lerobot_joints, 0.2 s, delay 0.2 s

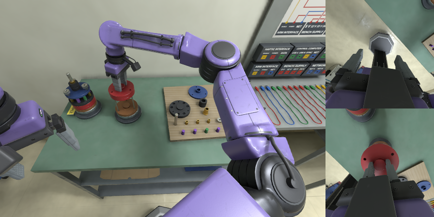R joints 112 30 74 71 -39 -103 34, 617 -167 196, 9 7 -99, 59 -81 0, 35. L joints 147 36 71 114 103 108 -145, 350 85 306, 0 0 -100, 0 -100 0, 94. Torso joints 679. Base. Head -34 49. Camera 116 -44 592, 54 -37 -75, -56 -83 0
{"right_j1.pos": 111.9, "right_j2.pos": 30.2, "right_j3.pos": 73.7, "right_j4.pos": 71.0, "right_j5.pos": -38.6, "right_j6.pos": -102.9, "right_j7.pos": 34.4, "right_grip.pos": 38, "left_j1.pos": 147.2, "left_j2.pos": 35.6, "left_j3.pos": 70.7, "left_j4.pos": 114.2, "left_j5.pos": 103.3, "left_j6.pos": 107.7, "left_j7.pos": -144.6, "left_grip.pos": 100, "t1.pos": 678.6, "forward.pos": 0.0, "left.pos": 0.0, "turn_left.pos": 0.0, "pan.pos": -34.4, "tilt.pos": 48.6}

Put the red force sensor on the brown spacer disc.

{"right_j1.pos": 110.4, "right_j2.pos": 31.0, "right_j3.pos": 72.9, "right_j4.pos": 72.7, "right_j5.pos": -41.0, "right_j6.pos": -99.8, "right_j7.pos": 33.5, "right_grip.pos": 28, "left_j1.pos": 147.3, "left_j2.pos": 35.6, "left_j3.pos": 70.7, "left_j4.pos": 114.2, "left_j5.pos": 103.3, "left_j6.pos": 107.7, "left_j7.pos": -144.5, "left_grip.pos": 100, "t1.pos": 678.7, "forward.pos": -0.2, "left.pos": 0.0, "turn_left.pos": 0.0, "pan.pos": -34.4, "tilt.pos": 48.6}
